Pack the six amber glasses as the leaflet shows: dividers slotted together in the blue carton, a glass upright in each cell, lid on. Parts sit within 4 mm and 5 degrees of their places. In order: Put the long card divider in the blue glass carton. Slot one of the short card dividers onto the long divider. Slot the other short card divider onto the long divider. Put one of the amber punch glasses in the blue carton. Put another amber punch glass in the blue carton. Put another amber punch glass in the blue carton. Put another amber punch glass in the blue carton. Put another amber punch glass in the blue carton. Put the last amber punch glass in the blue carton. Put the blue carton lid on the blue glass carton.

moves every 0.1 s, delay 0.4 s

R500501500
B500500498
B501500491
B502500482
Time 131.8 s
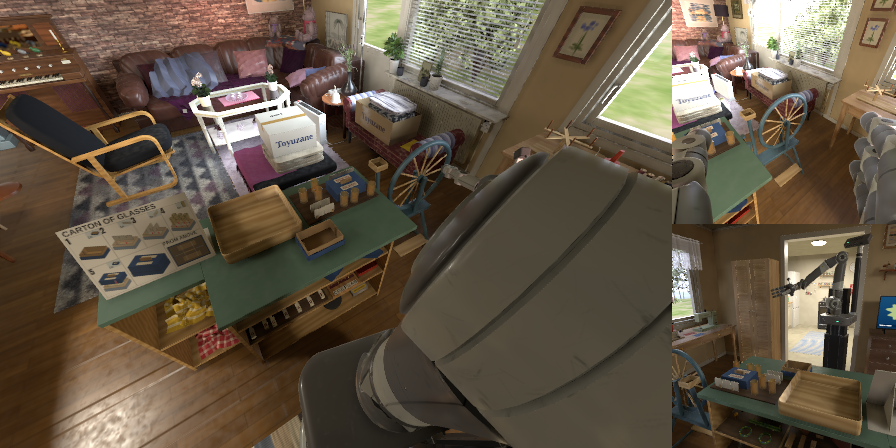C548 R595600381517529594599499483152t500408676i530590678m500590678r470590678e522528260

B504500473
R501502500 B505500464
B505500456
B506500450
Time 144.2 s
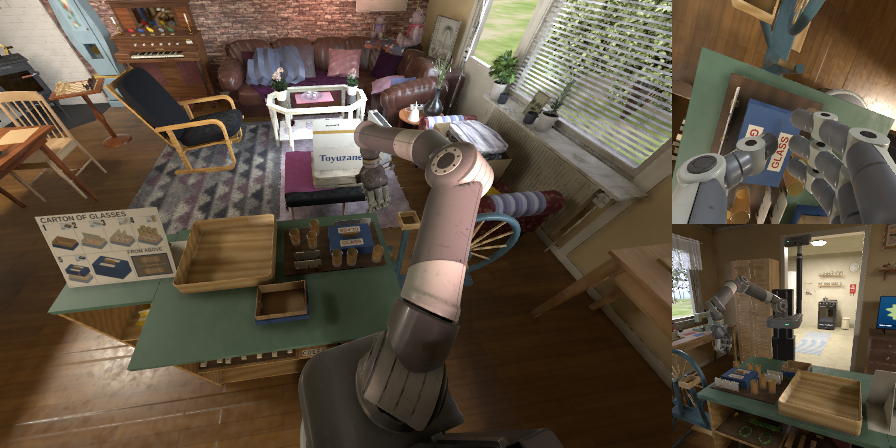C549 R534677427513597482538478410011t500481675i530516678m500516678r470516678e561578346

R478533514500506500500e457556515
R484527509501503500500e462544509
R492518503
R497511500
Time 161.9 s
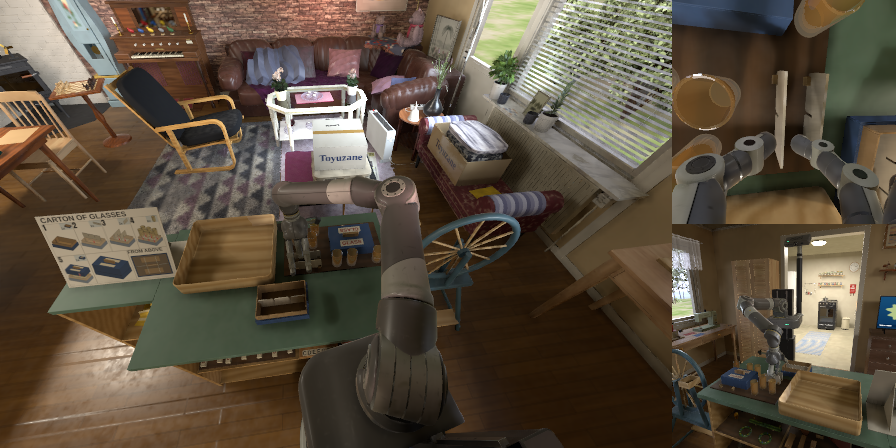C549 R462713394511598482513481403015t500479675i530624657m500518678r470625657e539611362

Rt500504500m500495500
hold
Rt500504500m500495500
Rt500504500m500495500
Rt500504500m500495500
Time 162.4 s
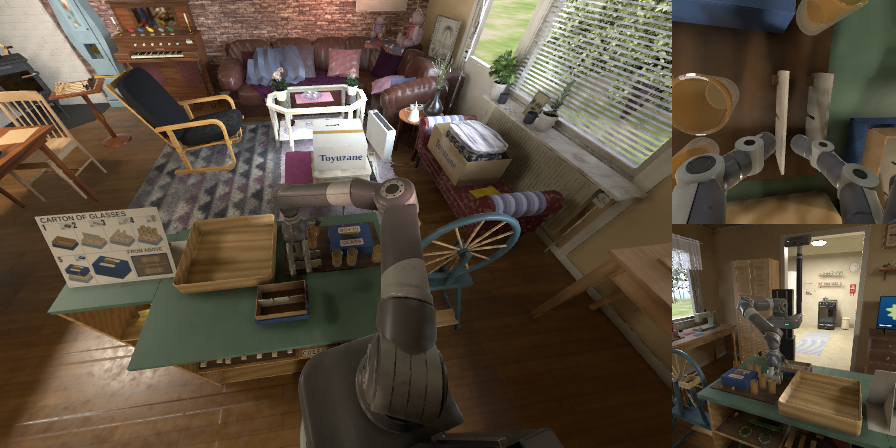C549 R462715394511598482513481403015t500479675i530624657m500518678r470625657e539613363

Rt500504500m500495500
Rt500504501m500496500
Rt500502499i500499500m500494497r500499501
R500501499t500508496i500495504m500485492r500494505
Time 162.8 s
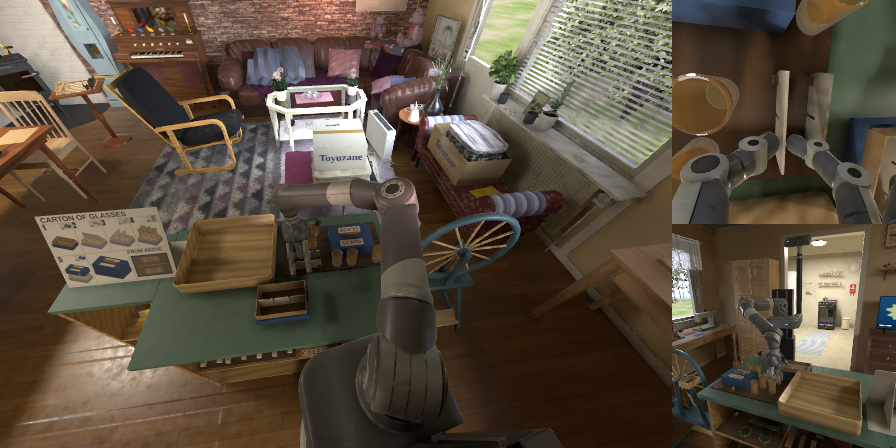C549 R462715394511598482513481403005t500484675i530624657m500512678r470625657e539613363

Rt500513493i500493506m500477488r500493506
R500499499t500515493i500492506m500477488r500492506
R500494499i500492506r500492506
R500487498i500492506r500492506
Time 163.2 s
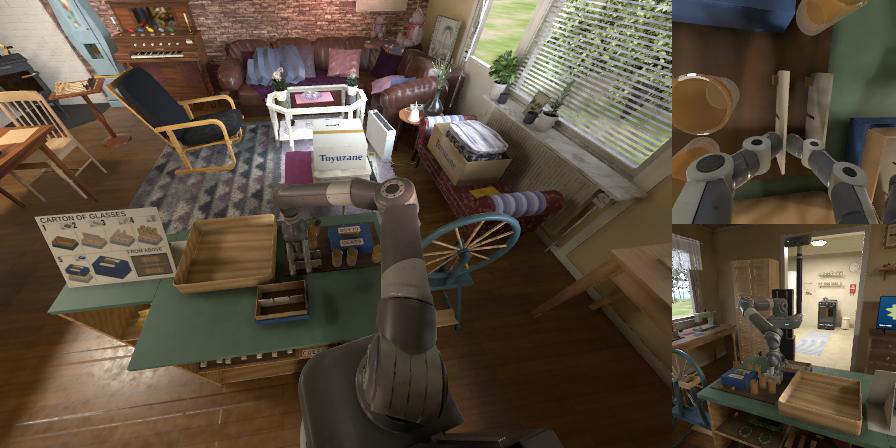C549 R462715394511598483513481403000t500486676i530623658m500509678r470624657e539613363

R500477498i500492505r500492505
R500469497500499499500i500492505r500492505e495489499
R500469492500495499500i500492505r500492505
R499475486500490500500i500492505r500492505
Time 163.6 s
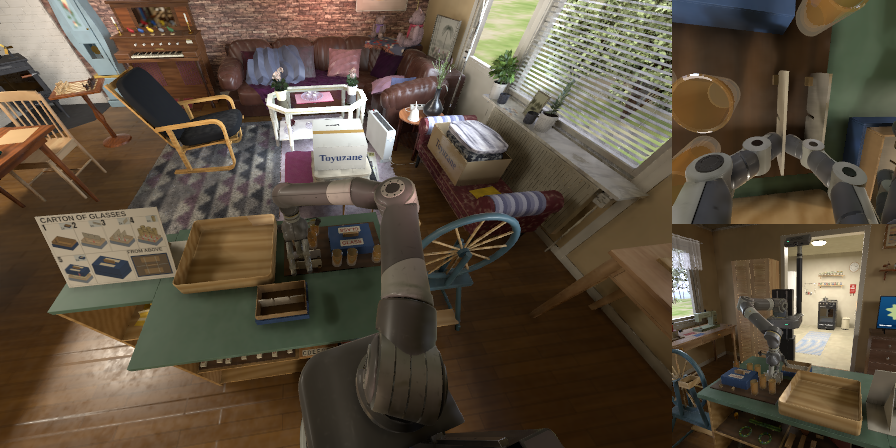C549 R462712394511598483513481403000t500487675i530613666m500507677r470613666e539611362

R497482482501485500500i500492504r500492505
R497488480501482500500i500493503r500493503
R497492480500482500500i500494502r500496502e498503501
R498495480500483500500e498506502
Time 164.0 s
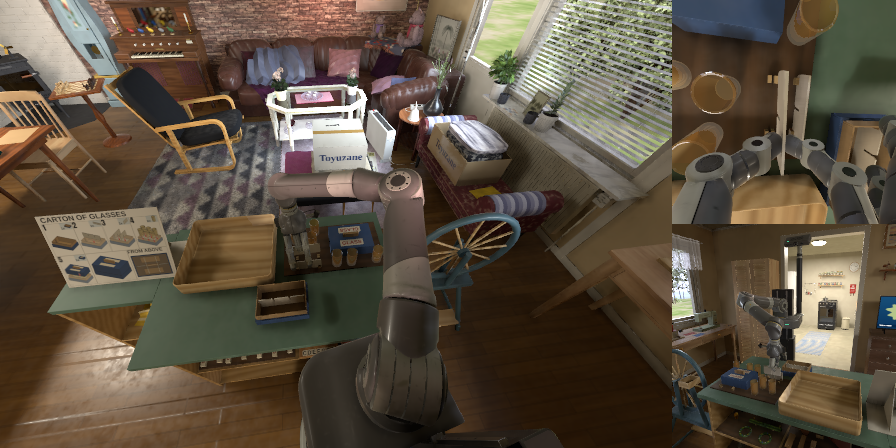C549 R462700392512598484519482403000t500487675i530604671m500507677r470605671e540604361

R498497479501482500500i500498501r500498501e499504501
R497497478501482500500e499504501
R497498478500482500500e498507502
R497499479500482501500e498507502
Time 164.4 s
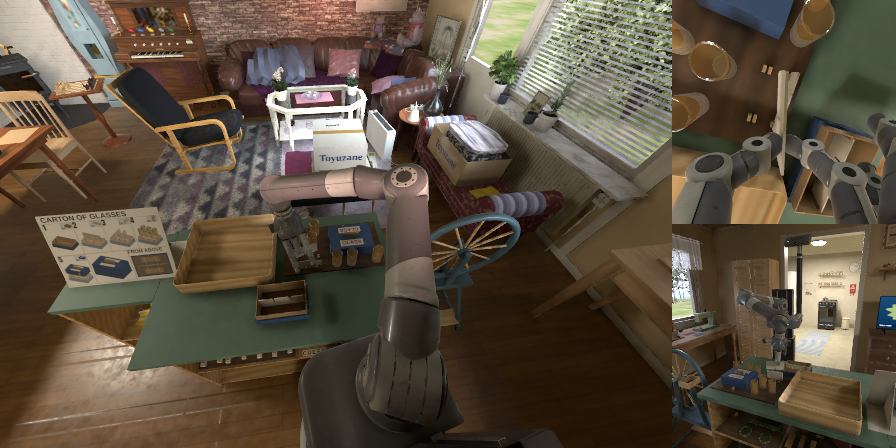C549 R461695384515598489544483412000t500487675i530595675m500507677r470597675e542600360

R498500479501482501500e499508502
R498500478501482500500e498507502
R497500478500482500500e499508502
R497500479500483501500e500509502
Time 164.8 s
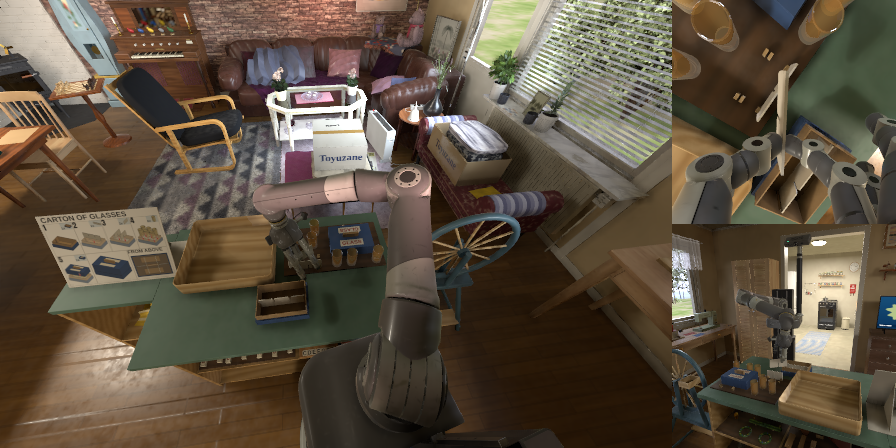C549 R460694375517598495567484427000t500487675i530594676m500507677r470595676e543600360

R498500479500483501500e500512503
R498501478500482501500
R497502478500482501500
R497501478500482501500
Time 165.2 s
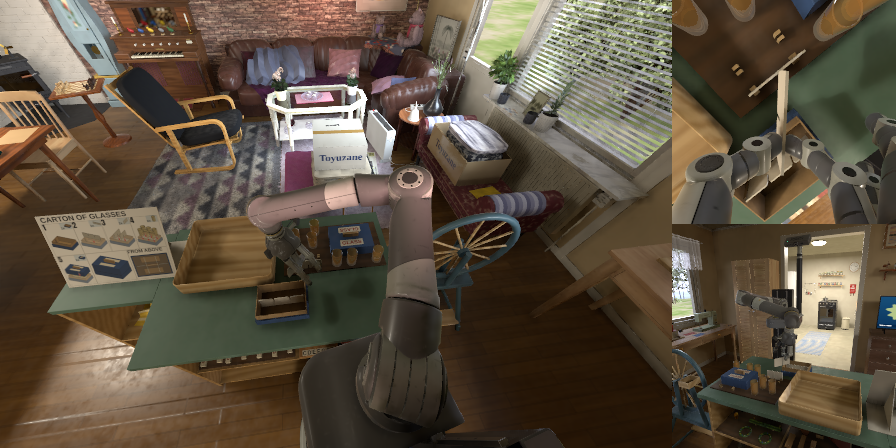C549 R459693366516599501585486449000t500487675i530594676m500507677r470595676e544601360

R498501478500482501500e499513502
R498502479500482501500e501517503
R498502478500483501500e500516503
R498503477500484501500e496513502
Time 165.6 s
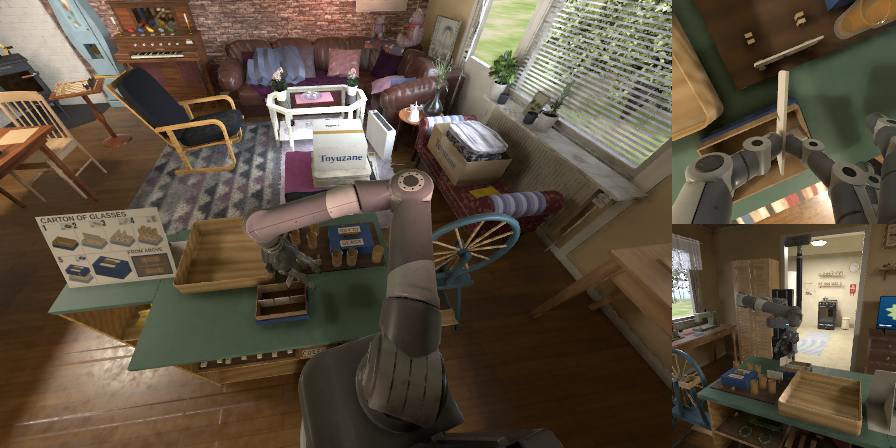C549 R458694357514599505596488475000t500487675i530594676m500507677r470595676e545605360

R497506475500487501500e493512502
R497508476500491500500e492512503
R498510484
R499510493500499500500
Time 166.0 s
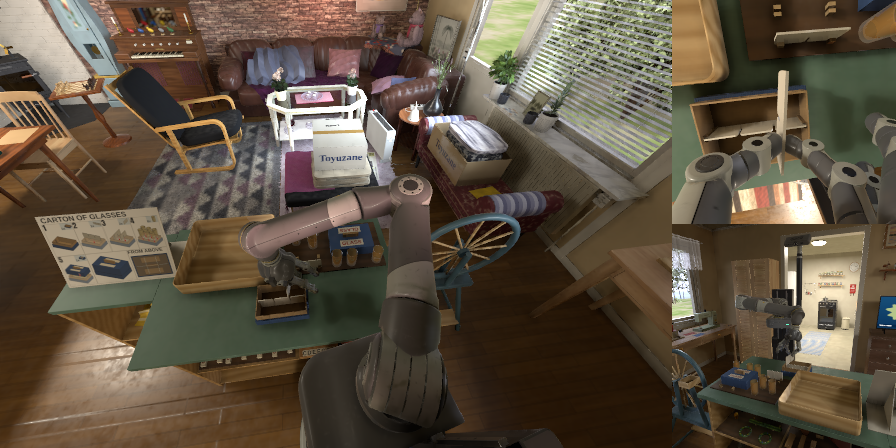C549 R457694348510599509599489502000t500487675i530594676m500507677r470595676e545609361

hold
hold
hold
R500502498
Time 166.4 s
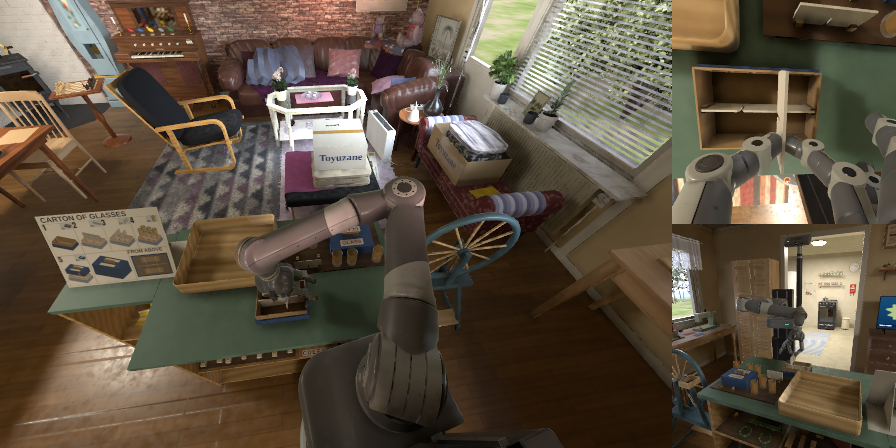C549 R456698340509599510599490513000t500487675i530594676m500507677r470595676e543612362

R500504499500500498500
R501505499500500497500
R501506499500500497500
R500506498500500498500
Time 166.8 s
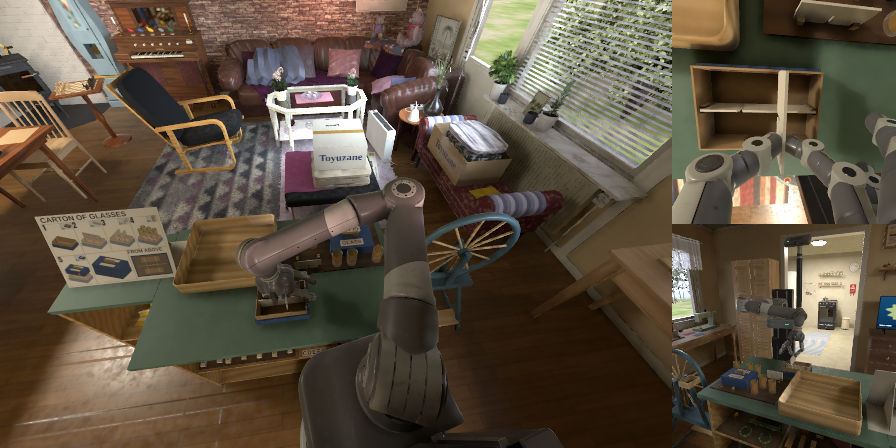C549 R456698340509599510599490513000t500487675i530594676m500507677r470595676e542612362

R500506498
R500506499
R500506499e500511501
R500506499e500512501
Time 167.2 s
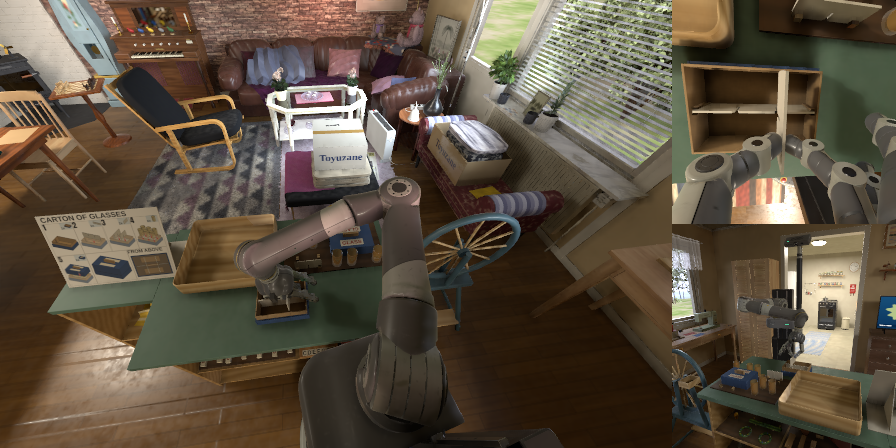C549 R456701340513599510598486513000t500487675i530594676m500507677r470595676e540612362

R500506499e498510500
R500506498e498508500
R500506498e498508500
R500506499e501509501
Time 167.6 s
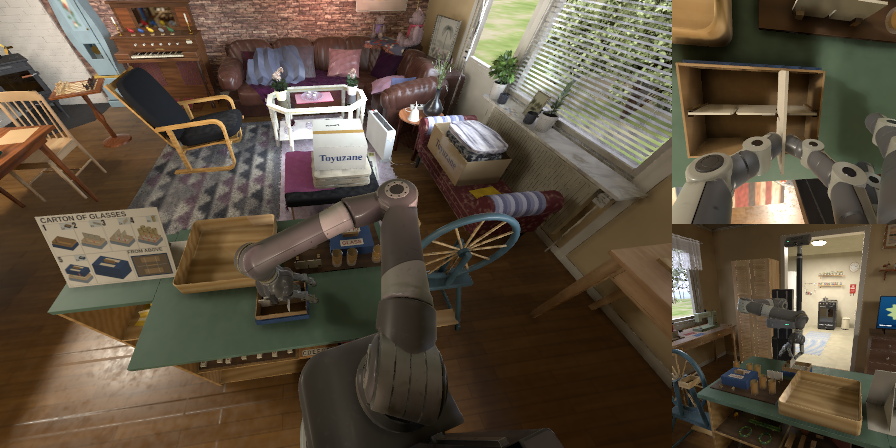C549 R456704340513599510598486513000t500487675i530594676m500507677r470595676e539615363

R500506499e501509501
R500506499e498508500
R500506498e499509500
R500505499e500508500
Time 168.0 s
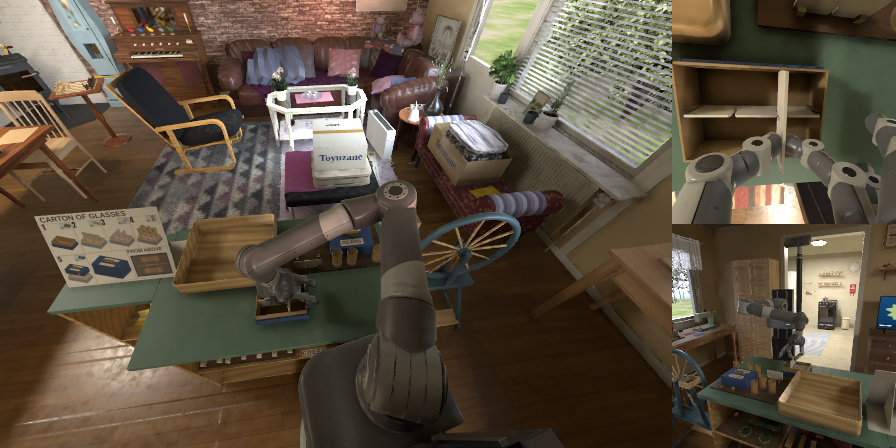C549 R456705340513599510598486513000t500487675i530594676m500507677r470595676e539615363

R500506499t500515493m500479490e499508500
R500506499e499508500
R500506499e500509500
R500506499e500509500
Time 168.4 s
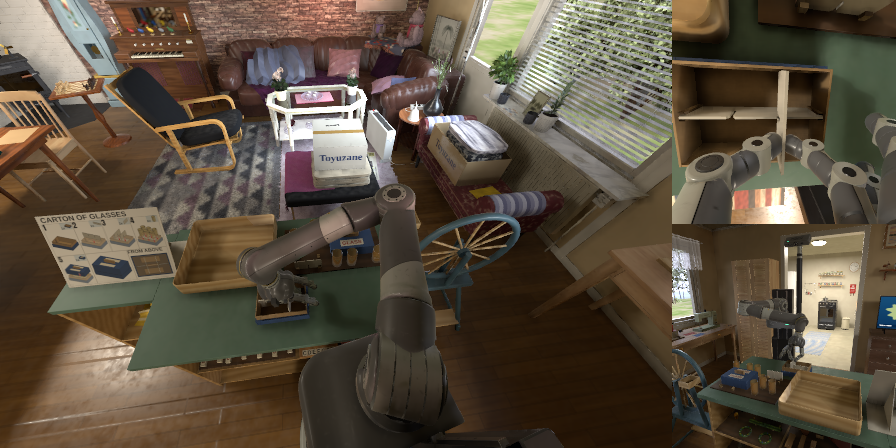C549 R456708340513599510598486513000t500487675i530594676m500507677r470595676e539618363

R500506499e500510500
R500506499
R500506499
R500506498
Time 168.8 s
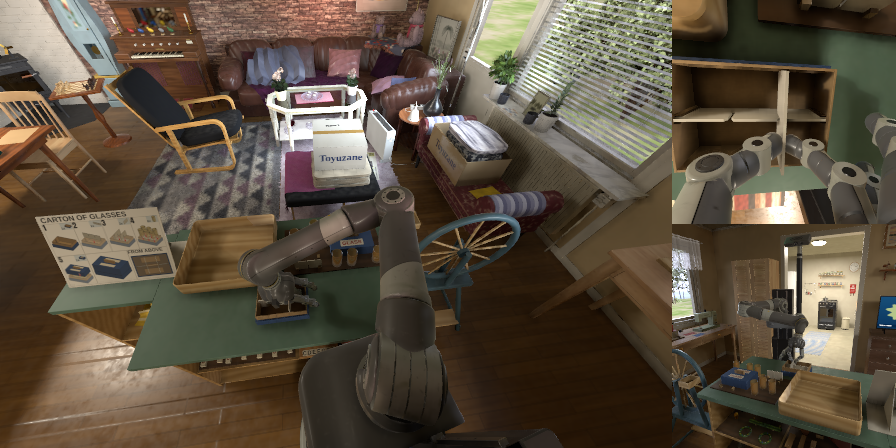C549 R456711340513599510598486513000t500487675i530594676m500508678r470595676e539620363

R500506498
R500506499
R500506499
R500506499
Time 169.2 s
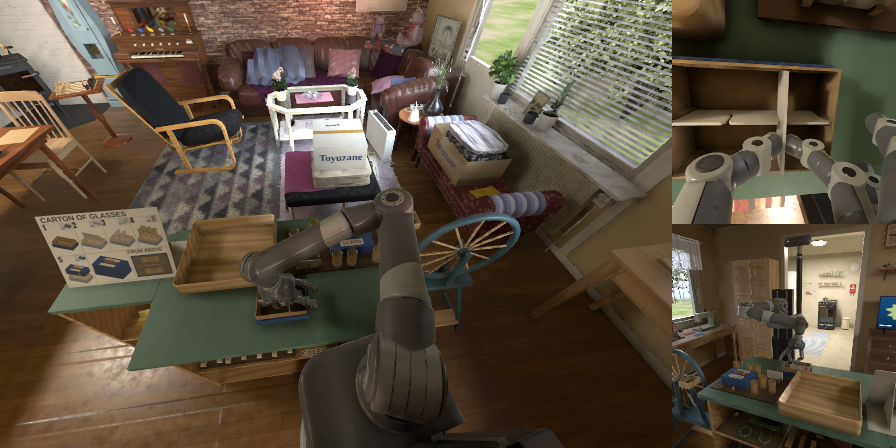C549 R456713340513599510598486513000t500487675i530594676m500508678r470595676e539622363

R500505499
R500504498
R500502498
R500501499
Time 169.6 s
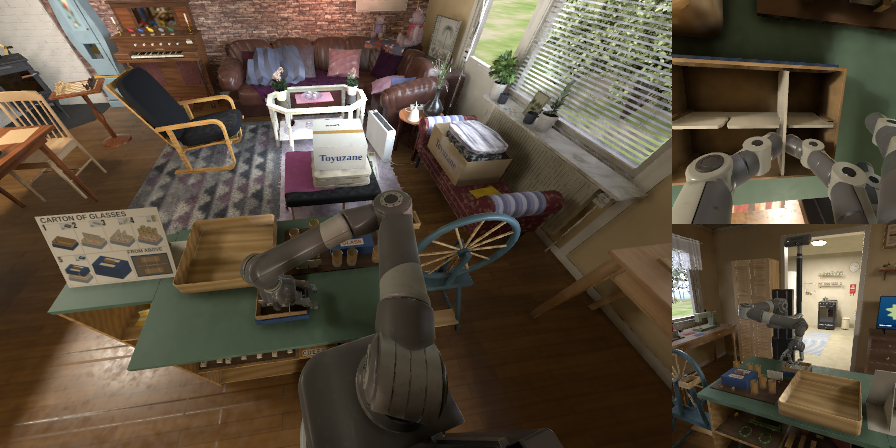C549 R456715340513599510598486513000t500487675i530594676m500508678r470595676e538623363

hold
hold
hold
hold
hold
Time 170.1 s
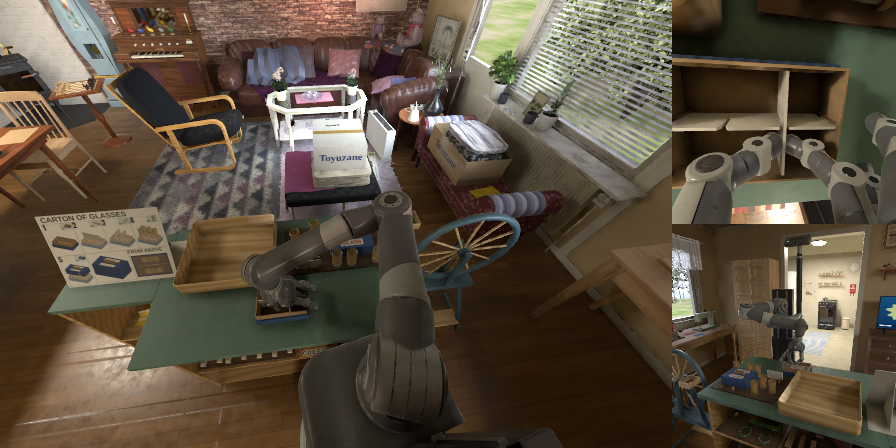C549 R456716340513599510598486513000t500488675i530594676m500508678r470595676e538624363

Rt500514493m500479490
R500500498t500507497m500490496
Rt500499500m500500501
Rt500498500m500501500
Rt500497500m500503500
Rt500497500m500503499
Rt500495500i500510495m500507499r500510495
Rt500496500i500517491m500506500r500517491
Rt500498500i500517491r500517490
R500499499i500516490r500515490
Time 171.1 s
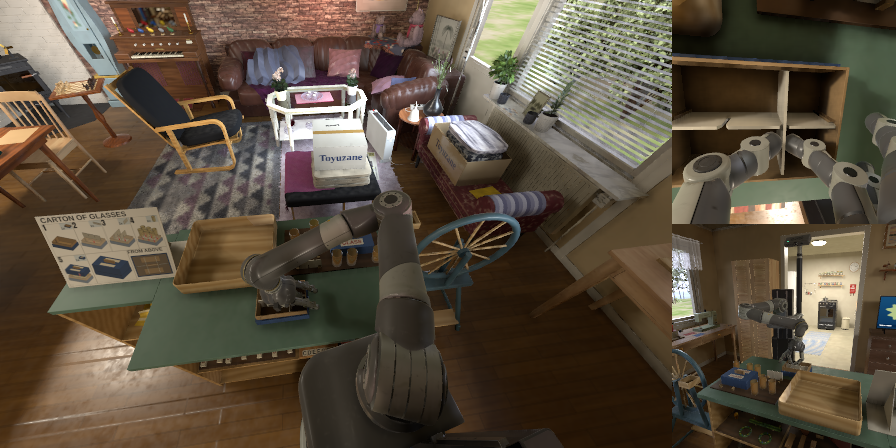C549 R456716340513599510598486513002t500485675i530594676m500510678r470595676e538624363

R500494499i500514490r500511491
R500487500500499500500t500499500i500510492m500502500r500510492
R500480503500495499500i500506495r500505496e504489500
R500476506500491499500i500503497e505491499
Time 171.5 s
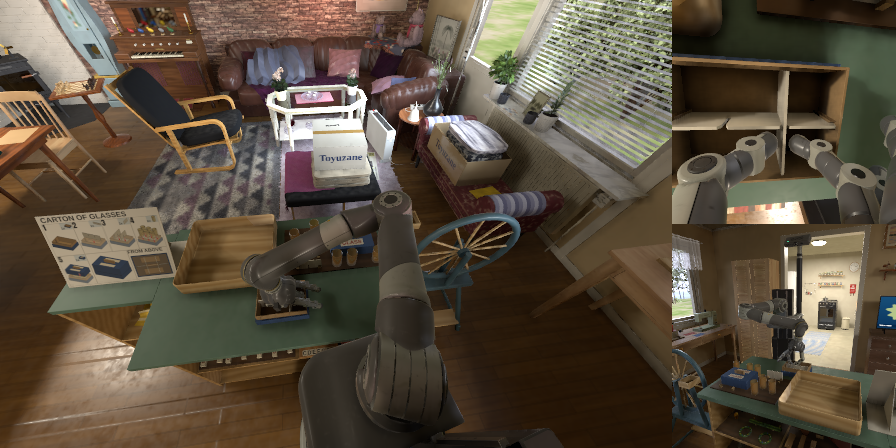C549 R456716340513599510598486513012t500481675i530609669m500516678r470610669e538624363

R501481510500487499500r500503497e509497499
R501488512499484499500i500501499e511506499
R501492513499482499500i500504497e510510499
R501495513499482499500r500501499e510512499
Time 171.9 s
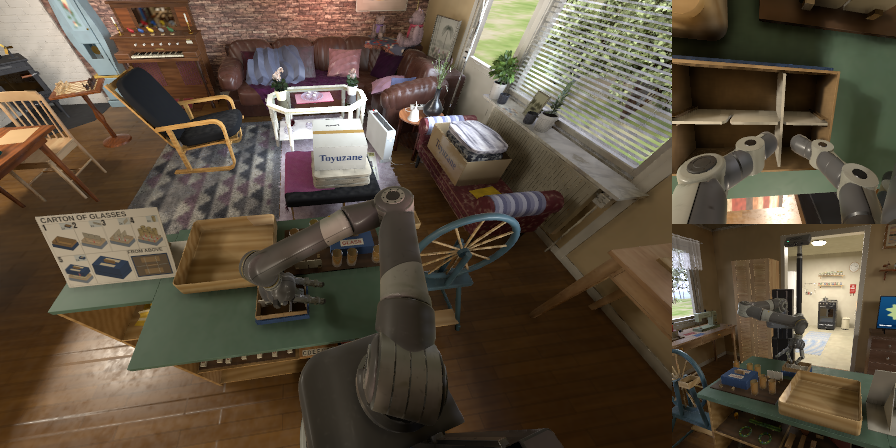C549 R456711340513599510597485517014t500480675i530623659m500518678r470621660e539620363

R501496514500482499500i500502498e511515499
R501498514500483499500e509515499
R502498514500483499500e509517498
R501498514500482499500e508519498
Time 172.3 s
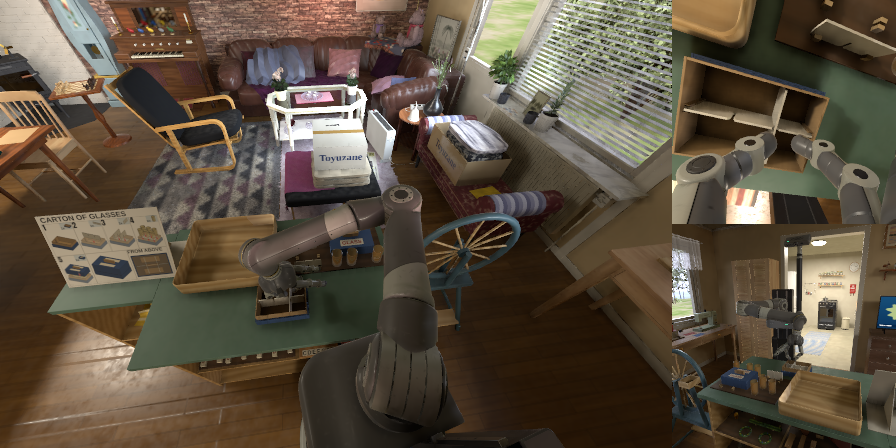C549 R457704346511599512590485540015t500480675i530623659m500518678r470624657e543619363

R501500514500482499500e509518498
R502501514500483499500e507520497
R501500514501483499500
R501501514501482499500
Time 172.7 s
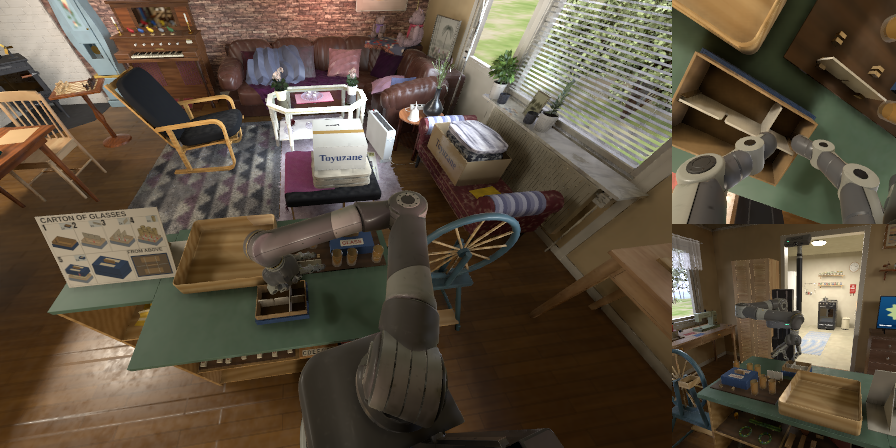C549 R457702354509599514573484566015t500480675i530625656m500518678r470625657e549627362

R501501514500482499500e506522496
R501500515500482499500e506523496
R502501514501482499500e505521496
R502501514501483499500e505522495
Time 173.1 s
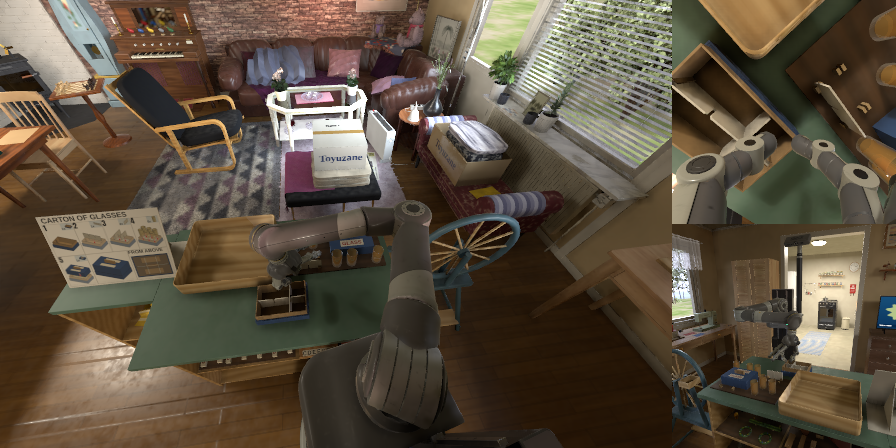C549 R458702360506599516555483582015t500480675i530625656m500518678r470625657e552631361

R501501515501483499500
R501502515501483499500
R501502514501482499500e503523494
R502502515501483500500e502525493
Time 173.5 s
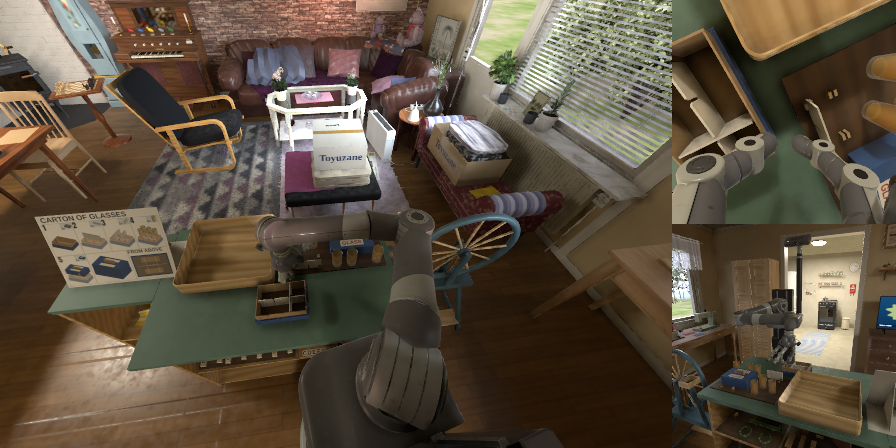C549 R458702367503598517529483594015t500480675i530625656m500518678r470625657e555638359

R502505517501486500500e499522494
R502509518501490499500e496520495
R501511512e496513497
R500510503500499500500e497506499
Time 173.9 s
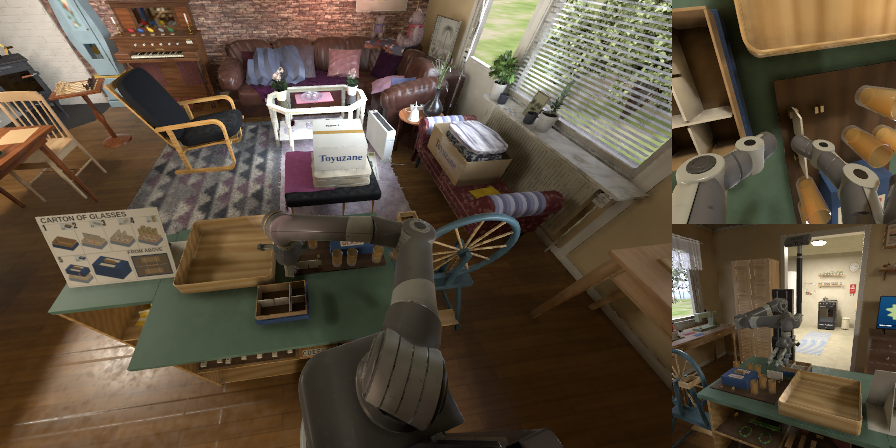C549 R459702374500598518502482598015t500480675i530625656m500518678r470625657e557646357

R500505499e498503500
Re498503500
hold
hold
